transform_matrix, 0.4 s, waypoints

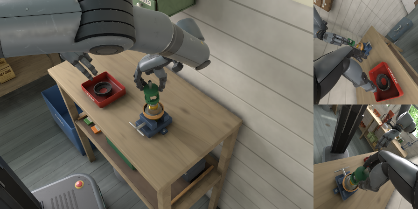R 516 -104 192, 0 0 -100, -76 65 0, 41, tips 16 17 123, 26 77 125, 6 72 124, -14 43 56. L 343 119 169, 30 14 -94, -41 91 1, 86, tips 17 5 124, 28 -98 125, 6 -98 124, -13 -40 66. Base. Camera 283 -704 788, 26 63 -73, 91 -42 -4
right matrix: -0.653 -0.758 0.000 0.516 -0.758 0.653 0.002 -0.104 -0.002 0.001 -1.000 0.192; gripper: 0.041; thumb: 0.016 0.017 0.123; index: 0.026 0.077 0.125; middle: 0.006 0.072 0.124; ring: -0.014 0.043 0.056
left matrix: -0.863 -0.407 0.299 0.343 -0.381 0.913 0.143 0.119 -0.331 0.010 -0.943 0.169; gripper: 0.086; thumb: 0.017 0.005 0.124; index: 0.028 -0.098 0.125; middle: 0.006 -0.098 0.124; ring: -0.013 -0.040 0.066
base: 0.000 0.000 0.000

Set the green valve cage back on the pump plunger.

right matrix: -0.116 -0.993 -0.001 0.517 -0.993 0.116 -0.002 -0.103 0.002 0.001 -1.000 0.193; gripper: 0.025; thumb: 0.019 0.035 0.120; index: 0.025 0.064 0.122; middle: 0.006 0.069 0.123; ring: -0.013 0.042 0.056
left matrix: -0.863 -0.411 0.295 0.343 -0.385 0.912 0.144 0.120 -0.329 0.011 -0.944 0.169; gripper: 0.087; index: 0.029 -0.098 0.125; middle: 0.006 -0.099 0.124; ring: -0.013 -0.040 0.067
base: 0.000 0.000 -0.001
